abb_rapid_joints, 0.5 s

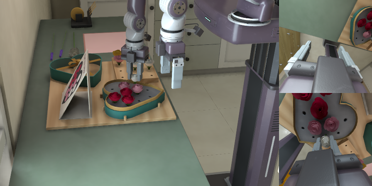R joints -23 52 29 93 -3 6 -33, 381 -52 97, -1 -1 -100, 86 -51 0, 30. L joints 13 18 31 123 0 9 -8, 317 251 240, -1 0 -100, 10 -100 0, 94. Torso joints 876. Base. Camera 586 1282 769, -14 -86 -48, -99 16 1
T_ROB_R: MoveAbsJ [-23.3,52.3,28.7,93.3,-2.9,6.1,-33.3], vmax, fine, tool0;
T_ROB_R: g_MoveTo 29.8;
T_ROB_L: MoveAbsJ [13.5,18.2,30.9,122.8,-0.1,8.7,-7.7], vmax, fine, tool0;
T_ROB_L: g_MoveTo 94.0;
Set_torso [875.8];
Set_base [0.0,0.0,0.0];

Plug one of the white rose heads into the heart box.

T_ROB_R: MoveAbsJ [-23.3,56.8,28.9,89.7,-3.3,4.9,-32.9], vmax, fine, tool0;
T_ROB_R: g_MoveTo 24.4;
T_ROB_L: MoveAbsJ [13.4,18.4,30.8,122.5,-0.2,9.0,-7.6], vmax, fine, tool0;
